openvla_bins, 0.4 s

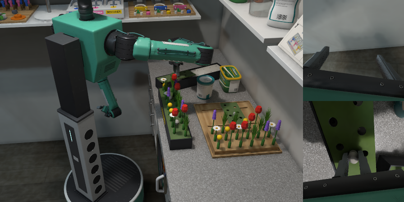R 168 -180 1930, 10 89 44, 42 36 -83, 22. L -376 76 2305, -53 -3 85, 76 43 49, 110. Base. Camera 1939, -2 -83 -56

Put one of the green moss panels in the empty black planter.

129 135 131 153 121 138 0 128 128 128 128 128 128 255 128 128 128
